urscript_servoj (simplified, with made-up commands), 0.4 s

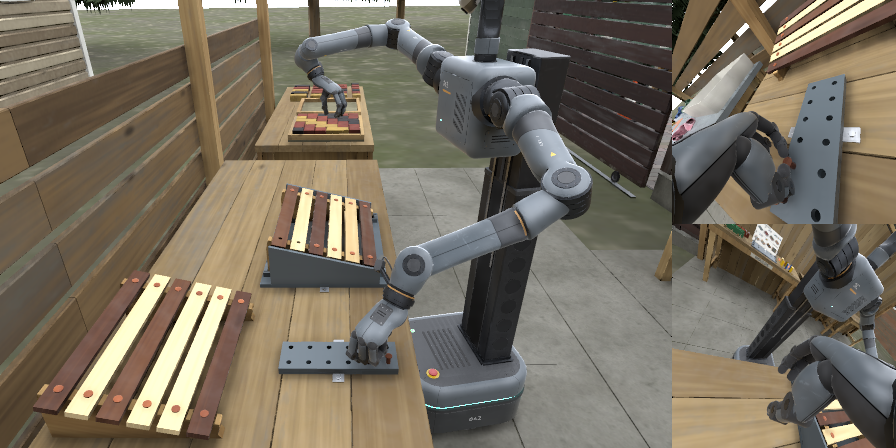R joints 101 98 -103 97 139 -104 -124, 418 -420 291, 0 1 -100, -77 64 1, 43, tips 17 17 124, 26 77 125, 6 76 125, -15 77 121. L joints -3 70 -22 90 33 -42 61, 513 572 21, 0 0 -100, -84 -54 0, 1, tips 17 -32 108, 25 -56 109, 6 -44 69, -13 -40 62. Torso joints 707. Base. Camera 692 1239 702, -15 -87 -47, -99 17 -1
right: servoj([1.7555, 1.7114, -1.7984, 1.7017, 2.4203, -1.8166, -2.1602])
right: rq_move(142)
right: set_thumb([0.017, 0.017, 0.124])
right: set_index([0.026, 0.077, 0.125])
right: set_middle([0.006, 0.076, 0.125])
right: set_ring([-0.015, 0.077, 0.121])
left: servoj([-0.0580, 1.2210, -0.3773, 1.5711, 0.5777, -0.7317, 1.0626])
left: rq_move(251)
left: set_thumb([0.017, -0.032, 0.108])
left: set_index([0.025, -0.056, 0.109])
left: set_middle([0.006, -0.044, 0.069])
left: set_ring([-0.013, -0.040, 0.062])
set_torso([0.707])
set_base([0.000, 0.000, 0.0000])

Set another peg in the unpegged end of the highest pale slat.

right: servoj([1.7556, 1.7138, -1.7985, 1.7029, 2.4199, -1.8171, -2.1613])
right: set_ring([-0.015, 0.076, 0.121])
left: servoj([-0.0789, 1.2591, -0.3505, 1.6221, 0.6050, -0.7539, 1.0632])
left: rq_move(254)
left: set_thumb([0.018, -0.036, 0.106])
left: set_index([0.025, -0.052, 0.107])
left: set_ring([-0.013, -0.041, 0.060])
set_base([0.000, 0.000, -0.0004])
